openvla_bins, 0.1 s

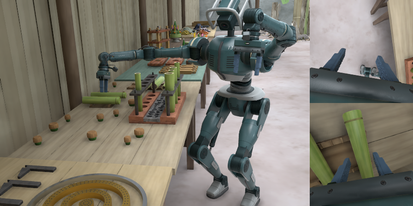R -320 -79 2025, -1 100 4, -21 4 -98, 56. L 358 -125 1267, -8 98 18, -76 -18 62, 77. Base. Camera 1350, -5 -95 -30

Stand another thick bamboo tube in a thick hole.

128 129 128 128 128 128 129 128 128 128 128 128 128 177 128 128 128
